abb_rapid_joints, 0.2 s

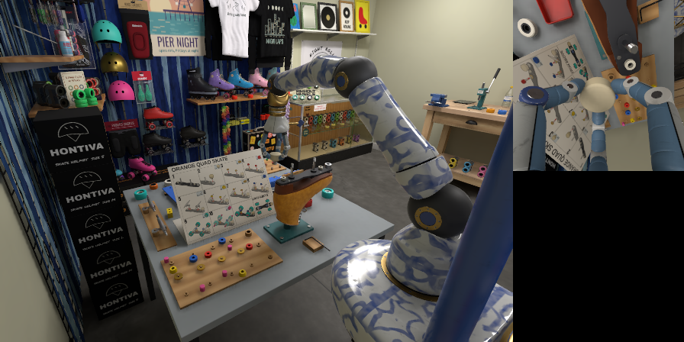R joints -6 39 -10 66 7 76 -134, 621 9 1075, 0 1 -100, -65 76 1, 37, tips 0 -27 146, 22 13 146, -23 13 146. Torso joints 571. Base. Camera -149 567 1424, 78 -48 -40, -52 -85 0
MoveAbsJ [-6.4,39.1,-10.1,65.5,7.0,76.1,-133.9], vmax, fine, tool0;
g_MoveTo 36.5;
Set_thumb [0.0,-26.8,146.3];
Set_index [22.1,12.6,146.3];
Set_middle [-23.0,13.3,146.1];
Set_torso [571.0];
Set_base [0.0,0.0,0.0];

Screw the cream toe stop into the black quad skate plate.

MoveAbsJ [-2.1,38.8,-13.4,62.5,8.7,79.7,-124.9], vmax, fine, tool0;
g_MoveTo 21.5;
Set_thumb [0.0,-10.9,139.9];
Set_index [2.0,1.3,135.9];
Set_middle [-3.1,1.8,136.0];
